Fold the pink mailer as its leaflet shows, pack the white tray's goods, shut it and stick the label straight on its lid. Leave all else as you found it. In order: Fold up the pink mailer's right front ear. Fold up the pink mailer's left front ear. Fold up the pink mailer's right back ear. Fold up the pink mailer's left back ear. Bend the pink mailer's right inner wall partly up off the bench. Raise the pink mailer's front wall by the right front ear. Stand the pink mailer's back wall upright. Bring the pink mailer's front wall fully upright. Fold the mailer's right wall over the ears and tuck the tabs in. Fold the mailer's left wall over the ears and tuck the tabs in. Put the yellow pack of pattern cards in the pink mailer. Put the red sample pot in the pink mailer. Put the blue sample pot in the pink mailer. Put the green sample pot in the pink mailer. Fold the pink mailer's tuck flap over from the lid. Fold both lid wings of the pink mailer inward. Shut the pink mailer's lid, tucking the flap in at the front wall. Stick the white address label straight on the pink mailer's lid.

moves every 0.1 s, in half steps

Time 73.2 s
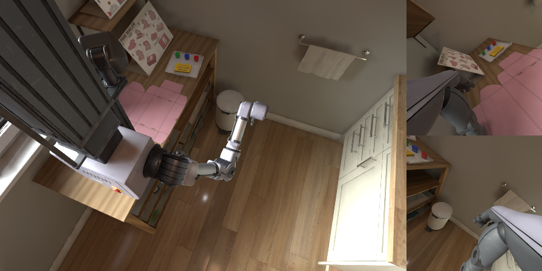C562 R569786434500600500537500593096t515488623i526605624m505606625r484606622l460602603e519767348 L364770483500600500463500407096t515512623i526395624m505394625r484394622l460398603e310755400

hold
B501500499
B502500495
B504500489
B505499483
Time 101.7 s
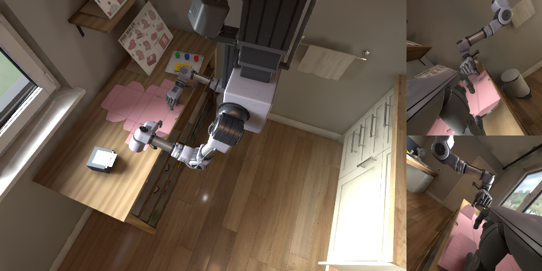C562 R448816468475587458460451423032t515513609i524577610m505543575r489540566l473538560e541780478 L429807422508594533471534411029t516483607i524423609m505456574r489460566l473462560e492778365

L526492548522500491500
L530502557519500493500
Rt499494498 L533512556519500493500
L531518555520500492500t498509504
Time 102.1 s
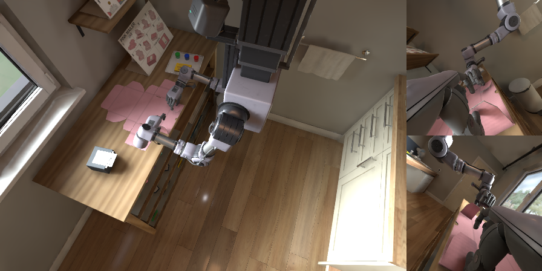C562 R448816468475587458460451423031t515515608i524577610m505543575r489540566l473538560e541780477 L434806434513589545473546416024t515479606i524423609m505456574r489460566l473462560e495778370

L522514546519500493500t499506502
L519526540518500495500t499505502
Rt500493498 L515540525t500504501
L506546505500500500500t500503501
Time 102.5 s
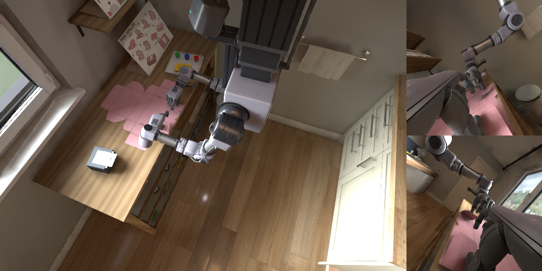C562 R448816468475587458460451423031t515514608i524577610m505543575r489540566l473538560e541780477 L437810442515583553474555421030t515484608i524423609m505456574r489460566l473462560e497778374

L501542494495500502500
L500532491495498502500t500502501
L499520493495498502500
L503518495
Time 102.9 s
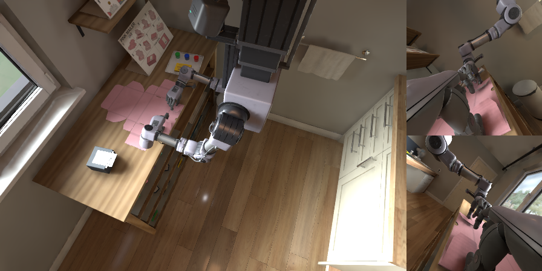C562 R448816468475587458460451423031t515514608i524577610m505543575r489540566l473538560e541780477 L437816441513586549474551418027t516481609i524423609m505456574r489460566l473462560e497778375

Lt499506500
Rt500493499
L504516495504502497500t498507500
R506518492 Lt498508500
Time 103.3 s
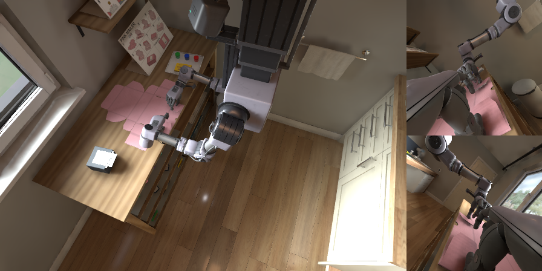C562 R448816468475587458460451423031t515514609i524577610m505543575r489540566l473538560e541780477 L436816441513587548474550417027t517481608i524423609m505456574r489460566l473462560e497778375

R505508494 Lt498509500
R505492494
R506472505t501493498 Lt497510500
R511452523t501496498 L504514495
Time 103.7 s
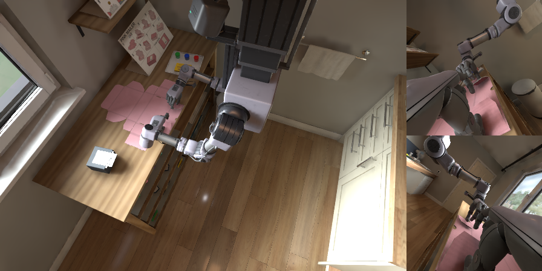C562 R449812469475586456460449424036t515509610i524577610m505543575r489540566l473538560e542780478 L437816441513587548474550417027t516482609i524423609m505456574r489460566l473462560e497778375

R506446538499502502500t500499498 L503504493t498511499
R495452547t500505499 L501488489t498511499
R475462552506504501500t500506499 L494466480
R452476554513508502500 L484448468t501503498
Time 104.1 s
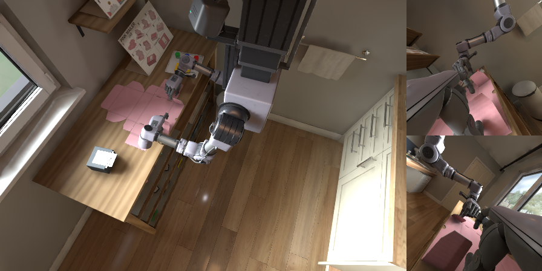C562 R446802480473588460458452423031t516514609i524577610m505543575r489540566l473538560e541778488 L436811438514586549474551418037t513492610i524423609m505456574r489460566l473462560e497778373

R436490554518512504500 L471446464502500501500t501498498
R436502554521514503500 L457454475501498503500t502494498
R439508557523516502500 L443468499500494504500t501495499
R438510559527518504500 L430480522497488510500t501497499
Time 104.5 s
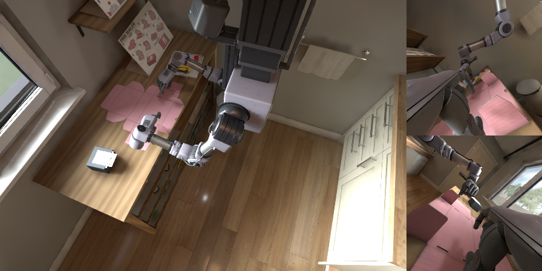C562 R432803493468592477451463421030t516515609i524577610m505543575r489540566l473538560e530774491 L425802434509587549475550417031t515486609i524423609m505456574r489460566l473462560e490776368

R440512560527516504500 L426492538498484514500
R441516558527516504500 L426500542497482516500t500499500
R442520556526518506500 L426506542496482518500
R442526556526518506500 L428508543495480520500
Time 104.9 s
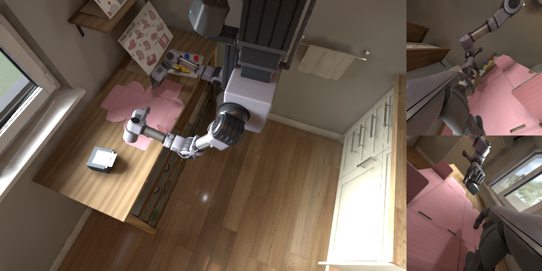C562 R419806507463593499442476422030t516515609i524577610m505543575r489540566l473538560e520770490 L408802443493588547480545413030t515485608i524423609m505456574r489460566l473462560e482772377

R448534553525516503500 L429512546494478522500
R456540545523514502500 L429516546494478522500
R469538532516510503500 L431524547495480520500
R483526516510506503500 L435532547495480520500
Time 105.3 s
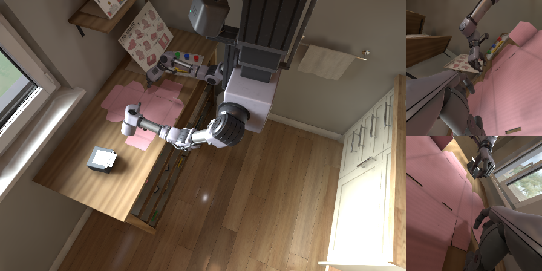C562 R410814516462591515436485425030t516515609i524577610m505543575r489540566l473538560e512766490 L392806453474587541488540409030t515485608i524423609m505456574r489460566l473462560e476766386

R496514505 L451536537496482518500
L468536525498488513500
L483526512499494506500
L494512504
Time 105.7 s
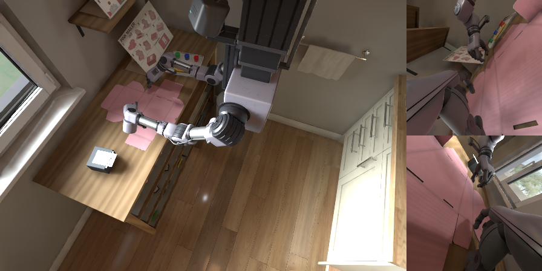C562 R410815516462591516435486425030t516515609i524577610m505543575r489540566l473538560e512765490 L386812458465586538492538408030t515485608i524423609m505456574r489460566l473462560e472761390

hold
R500502500
hold
hold
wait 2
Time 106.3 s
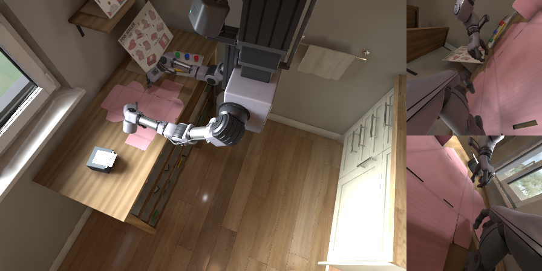C562 R410815516462591516435486425030t516515609i524577610m505543575r489540566l473538560e512765490 L386812458464585538492538408030t515485608i524423609m505456574r489460566l473462560e472761391

L497500501
hold
L498500499
hold
hold
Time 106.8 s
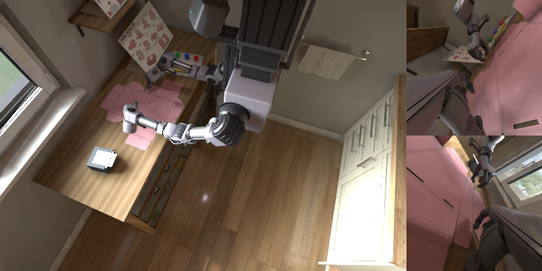C562 R410815516462591516435486425030t516515609i524577610m505543575r489540566l473538560e512765490 L385812458464585538492538408030t515485608i524423609m505456574r489460566l473462560e471761391

R500504500 L500506500
R499512502 L502512501
R499522502 L503520504
R498526499 L502526505
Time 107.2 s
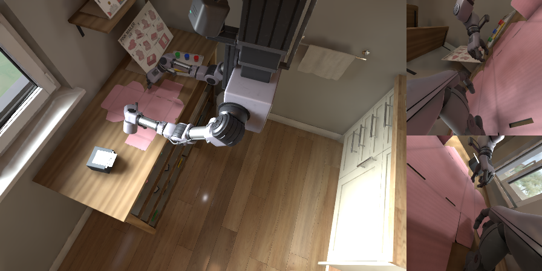C562 R410818516462591516435486425030t516515609i524577610m505543575r489540566l473538560e511765490 L386815458464585538492538408030t515485608i524423609m505456574r489460566l473462560e471760391

R496522489 L502528505
R492512480 L501526503499498502500
R491506478 L502520501
R494502480 L506520501
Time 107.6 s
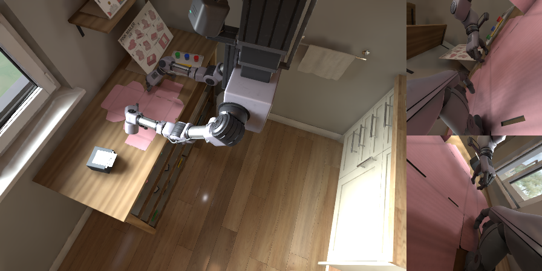C562 R408820513462591516435486425030t515515608i524577610m505543575r489540566l473538560e510765488 L385818459463585536493537407029t515483608i524423609m505456574r489460566l473462560e470759392

R497494483496498503500t500501500 Lt501502501
R495486487493498505500 Lt502503501
R495478487490500506500t502503499
R495472487489500508500t502503498 Lt503504502
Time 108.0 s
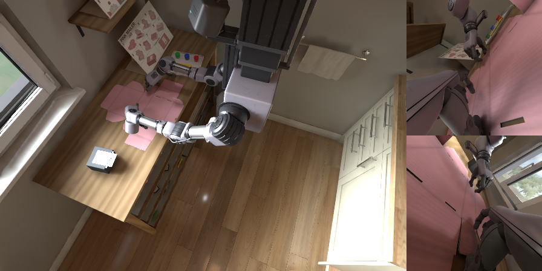C562 R407818512459590513436482425033t513513610i524577610m505543575r489540566l473538560e511765488 L385818459463586535493535407029t513483608i524423609m505456574r489460566l473462560e470759392

R497472483489500510500t503504497 Lt504504502
R496472480486500511500t503505497
R494470475483500512500t504505497 Lt505503502
R492472472483500512500
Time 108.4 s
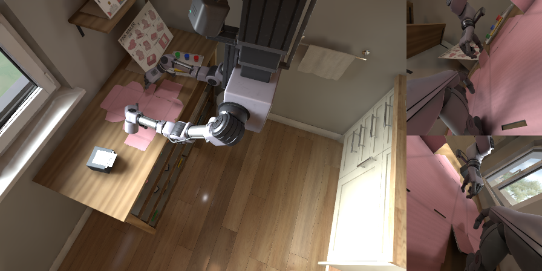C562 R407812510454588507438473427032t513514609i524577610m505543575r489540566l473538560e513767489 L385818459462586536493536407030t513485608i524423609m505456574r489460566l473462560e470759392

R489476463482500514500t505504498 Lt506502501
R490482462482500514500
R488492452484500510500 Lt507502501
R485494453487500509500 Lt507503502
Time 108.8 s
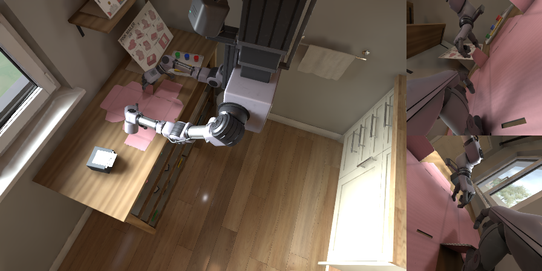C562 R404806503446584497441460430027t517518607i524577610m505543575r489540566l473538560e514768487 L384818459462586536493536407029t514484608i524423609m505456574r489460566l473462560e469759392

R484494455488500512500t500499500 Lt507504502
R483502452486500511500 Lt507504502
R486518455486500511500t499498501
R489530463489500510500t499498501 Lt507504502
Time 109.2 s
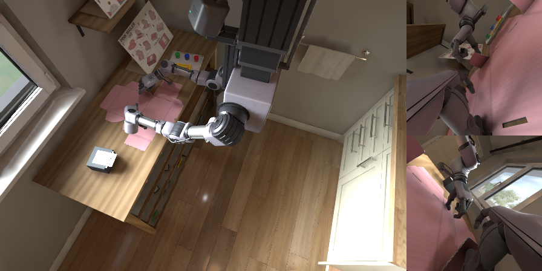C562 R399806491439578488445447436028t518517607i524577610m505543575r489540566l473538560e513768483 L384818459462585536492536407030t515484608i524423609m505456574r489460566l473462560e469758392

R498542481496500503500t499498501
R502548496504500497500 L513516500
R505542503506500496500t499498500 L512504494t507504502
R506532505504500495500 L508492488t507504502
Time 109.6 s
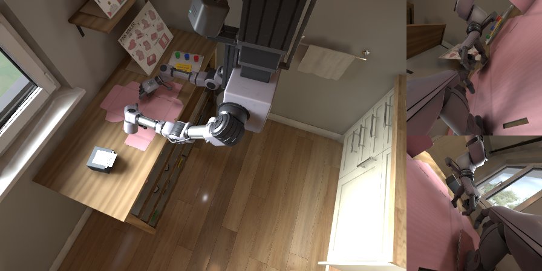C562 R398815489438578489445447435029t516516608i524577610m505543575r489540566l473538560e511767483 L384817459463586536492536407031t517485609i524423609m505456574r489460566l473462560e469759392

R507520503 L498488472496500498500
R505516503 L485486457489500499500t501502500
Rt500495501 L475492441482500500500t496499499
Rt500494501 L471502431477500502500t494497498
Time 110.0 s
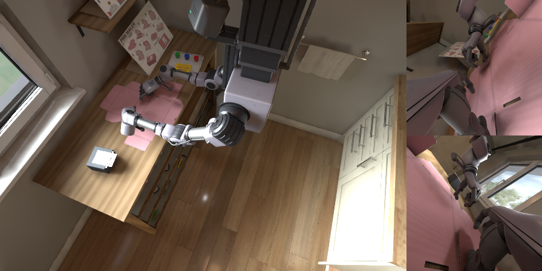C562 R398816490440579490443449435026t515519608i524577610m505543575r489540566l473538560e511767482 L382815450463588530492529405033t521488610i524423609m505456574r489460566l473462560e469760388

R504514500t500493501 L470508428477500502500
L475510437479500501500
Rt501493500 L482512454487500500500
Rt501492500 L491510473
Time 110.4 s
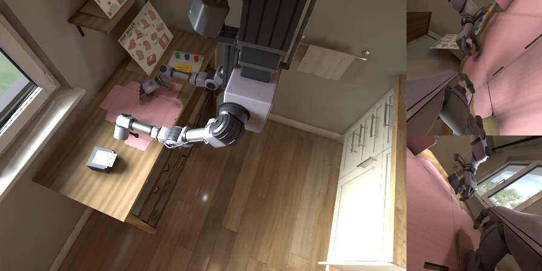C562 R398816490440580490443450435027t515518608i524577610m505543575r489540566l473538560e511767482 L376817436462591517492515401031t516485608i524423609m505456574r489460566l473462560e465758384

L496506489
hold
Rt502491500
L503502499
hold
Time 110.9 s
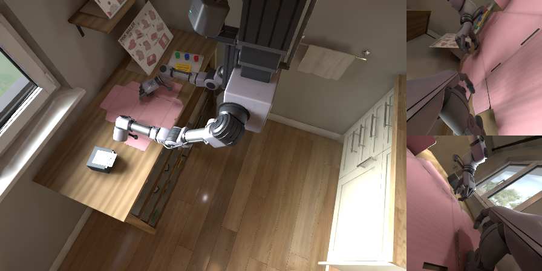C562 R398816490440579490444449435028t515517609i524577610m505543575r489540566l473538560e511767482 L375818434462591516492514401030t516485608i524423609m505456574r489460566l473462560e464758384

R506516501t502490500
Rt502490499
L504502500
Rt501489499
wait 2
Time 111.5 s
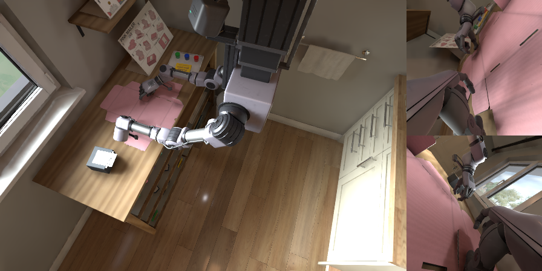C562 R398816490440579490444449435029t516517609i524577610m505543575r489540566l473538560e510767483 L376818434462591516492514401030t516485608i524423609m505456574r489460566l473462560e465758384

R506520501t501489498 L498506499
L498512499
R506522501 L501514507
Rt501488498 L506514516
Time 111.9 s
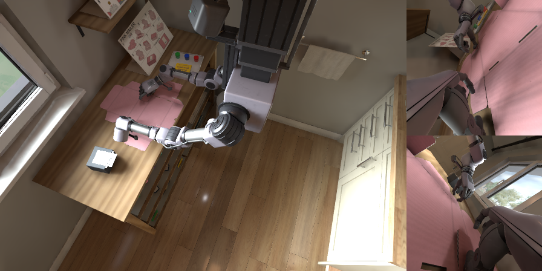C562 R398816490440579490444449435029t516517609i524577610m505543575r489540566l473538560e510767483 L375820435462591516492514401030t516485608i524423609m505456574r489460566l473462560e464757384

L509510522
Rt501488497 L512506521
Rt500488497 L511500519503500499500
L512492517507500499500
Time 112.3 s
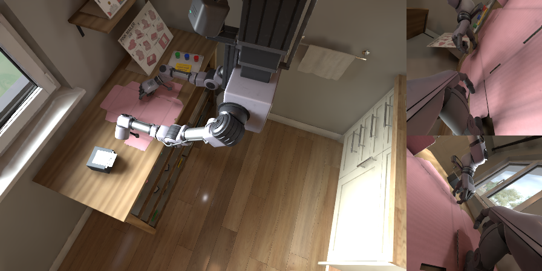C562 R398816490440579490443449435029t516516609i524577610m505543575r489540566l473538560e510767482 L376820438462591516492514401032t514486609i524423609m505456574r489460566l473462560e464756386

Rt500488497 L510484516512500499500
Rt502490497 L509476513512500499500t502497499
Rt504491497 L510472511514500498500
Rt505492497 L513472515517500497500
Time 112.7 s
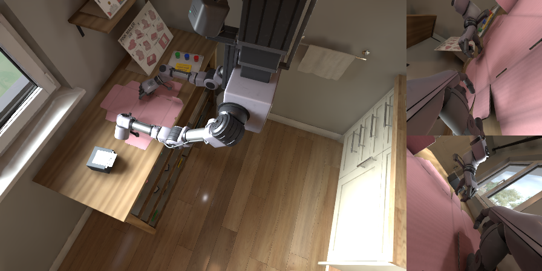C562 R397816490440579491444450435032t513513609i524577610m505543575r489540566l473538560e510766483 L377815440462590523492522403033t514487610i524423609m505456574r489460566l473462560e466759385

Rt505493497 L515472520519500498500t503496498
Rt506494497 L516472526521500497500t503495498
L518476531522500495500
Rt507494497 L520480532521500497500t503496498
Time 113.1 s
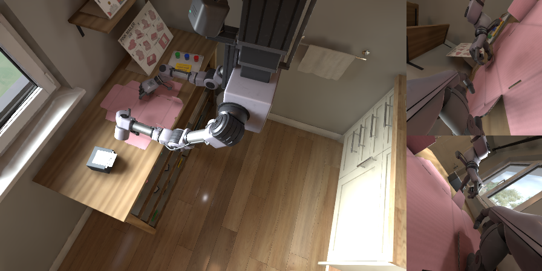C562 R397816490440579491444450434032t513514608i524577610m505543575r489540566l473538560e510766483 L378808443463586535492535406030t514485608i524423609m505456574r489460566l473462560e468761383

Rt507493497 L524490543520500496500t504497499
L527498551517500497500
Rt507492498 L522494546516500499500
L526502548519500498500
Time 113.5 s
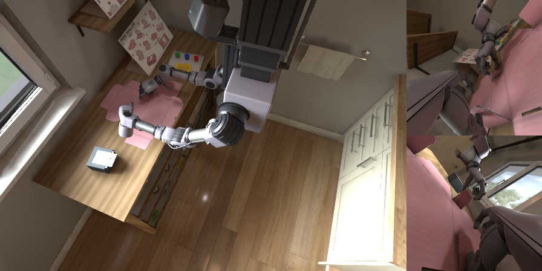C562 R397816491440579491444450434031t514514608i524577610m505543575r489540566l473538560e510766483 L382805454464581546493546412028t518482607i524423609m505456574r489460566l473462560e470762386

Rt507492498 L524518543519500498500t499501500
L521532535516500499500t499502501
L514542518507500499500t499502501
Rt507493498 L507548503496500500500t499502501
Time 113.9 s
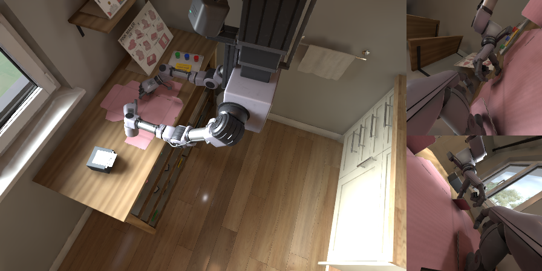C562 R397816491440579491444450434031t514514608i524577610m505543575r489540566l473538560e510766483 L386811462465577554493555417029t517483608i524423609m505456574r489460566l473462560e470761387

L501540494493500501500t499502501
L502532492494500499500
Rt507492498 L502520492
L505518494498500499500t500503501
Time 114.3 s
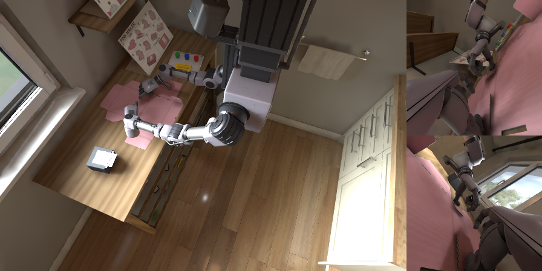C562 R397815491440579491444450434031t515514609i524577610m505543575r489540566l473538560e510766483 L385816462465579550493551414028t515482608i524423609m505456574r489460566l473462560e467758388

Rt507493498 Lt500504501
hold
Lt501505501
R513522491t507493498 Lt501506501
R511512492
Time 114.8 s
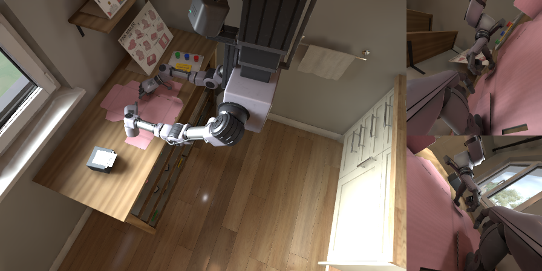C562 R397815491440579491444450434032t515514609i524577610m505543575r489540566l473538560e510766483 L385816462464580549494550414028t515483608i524423609m505456574r489460566l473462560e467758389

R510498494
R510476503 Lt501507500
R510456516t504495498 L510512494
R512440535t502496498 L506500492t502508500
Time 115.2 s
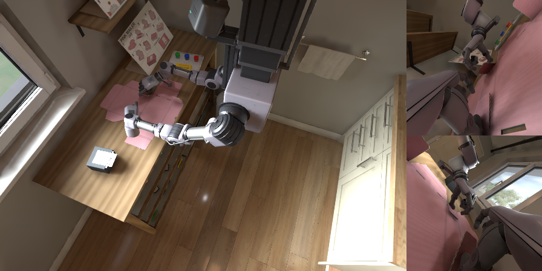C562 R399808493440579489444449435036t522509610i524577610m505543575r489540566l473538560e512767484 L385816461464579549493551414029t514483609i524423609m505456574r489460566l473462560e467758389

R519440543t495503499 L504484487t503509500
R518444535t493506499 L498464477
R512450526 L488446465
R503470512t497503499 L481438457t500498499
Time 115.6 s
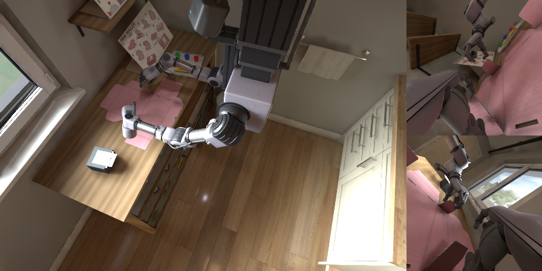C562 R402797500440579489444449435031t516514609i524577610m505543575r489540566l473538560e515768488 L384807455465579550493551414036t517490610i524423609m505456574r489460566l473462560e470762386

R500488504 L481438456t499496499
L487448467t499495499
R500500500 L492460480
L495478491
